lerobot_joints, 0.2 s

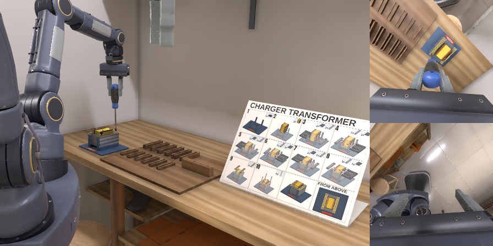R joints -92 14 -98 69 -6 111 -9, 346 -279 481, 0 0 -100, 0 -100 0, 110. L joints 58 12 5 79 -14 72 -159, 287 611 238, 1 3 -100, -95 31 0, 31. Torso joints 526. Base. Camera 260 -889 493, 20 95 -25, 98 -20 3
{"right_j1.pos": -92.3, "right_j2.pos": 14.1, "right_j3.pos": -98.5, "right_j4.pos": 68.9, "right_j5.pos": -6.4, "right_j6.pos": 111.0, "right_j7.pos": -8.5, "right_grip.pos": 100, "left_j1.pos": 58.2, "left_j2.pos": 11.6, "left_j3.pos": 5.2, "left_j4.pos": 78.6, "left_j5.pos": -14.1, "left_j6.pos": 72.1, "left_j7.pos": -159.4, "left_grip.pos": 28, "t1.pos": 526.1, "forward.pos": 0.0, "left.pos": 0.0, "turn_left.pos": 0.0}

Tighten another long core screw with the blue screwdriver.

{"right_j1.pos": -92.3, "right_j2.pos": 14.1, "right_j3.pos": -98.4, "right_j4.pos": 68.9, "right_j5.pos": -6.4, "right_j6.pos": 111.0, "right_j7.pos": -8.6, "right_grip.pos": 100, "left_j1.pos": 56.5, "left_j2.pos": 11.5, "left_j3.pos": 3.4, "left_j4.pos": 77.6, "left_j5.pos": -13.7, "left_j6.pos": 73.7, "left_j7.pos": -144.2, "left_grip.pos": 20, "t1.pos": 526.2, "forward.pos": 0.0, "left.pos": 0.0, "turn_left.pos": 0.0}
